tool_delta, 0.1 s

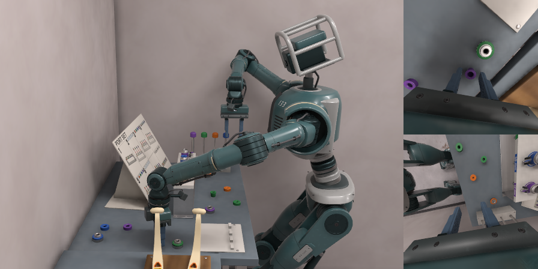R 142 532 1740, 1 100 0, -100 1 1, 45. L -121 737 1249, -1 100 1, 34 2 -94, 39. Base. Camera 1525, 1 29 96, 100 -2 0

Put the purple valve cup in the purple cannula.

L500500499500500500475 B500500500
